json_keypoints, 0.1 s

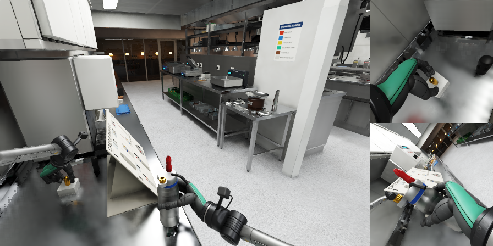R 493 219 115, -27 96 -3, 96 27 0, 88, tips 15 -4 125, 21 98 126, 4 99 125, -13 98 121, -27 95 107. L 501 656 57, 18 1 -98, 11 -99 1, 36, tips 15 -21 124, 24 -72 125, 6 -72 125, -10 -40 66, -22 -39 60. Base. Camera 108 28 534, 88 28 -39, 29 -96 -1
{"right": {"points": [525.0, 103.1, 118.3, 441.1, 204.4, 114.5, 545.0, 233.1, 114.7], "thumb": [15.2, -4.4, 124.7], "index": [21.0, 98.3, 125.5], "middle": [4.0, 98.5, 125.0], "ring": [-12.7, 98.4, 121.2], "little": [-27.1, 95.3, 106.8]}, "left": {"points": [479.2, 654.6, 174.6, 503.6, 627.8, 56.8, 497.6, 683.5, 56.2], "thumb": [15.3, -21.2, 124.2], "index": [24.2, -72.5, 125.2], "middle": [6.4, -72.1, 124.8], "ring": [-9.9, -40.4, 66.2], "little": [-21.7, -38.7, 59.9]}, "base": [0.0, 0.0, 0.000]}

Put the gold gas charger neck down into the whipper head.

{"right": {"points": [525.2, 102.9, 118.0, 451.2, 206.9, 114.2, 535.4, 230.1, 114.4], "thumb": [15.2, 6.0, 124.8], "index": [21.0, 86.8, 125.6], "middle": [4.0, 85.6, 125.5], "ring": [-12.7, 85.4, 121.2], "little": [-27.1, 82.1, 109.5]}, "left": {"points": [479.1, 654.6, 174.6, 502.5, 638.1, 56.7, 498.7, 673.3, 56.4], "thumb": [15.3, -33.0, 124.2], "index": [24.2, -61.1, 125.2], "middle": [6.4, -61.2, 124.8], "ring": [-9.9, -40.3, 65.9], "little": [-21.5, -38.6, 59.9]}, "base": [0.0, 0.1, 0.000]}
